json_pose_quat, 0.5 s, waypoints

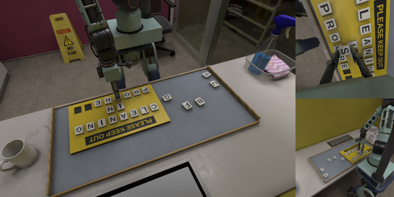R 343 -170 838, 0 1 -100, 100 1 0, 41. Base. Camera 904 -190 1400, -64 20 -74, 33 94 -4
{"arm": {"position": [0.343, -0.170, 0.838], "rotation": [0.002, -0.705, -0.709, -0.002], "gripper": 0.041}, "base": [0.000, 0.000, 0.000]}

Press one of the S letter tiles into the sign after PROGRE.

{"arm": {"position": [0.318, -0.303, 0.833], "rotation": [0.000, -0.705, -0.710, 0.002], "gripper": 0.030}}
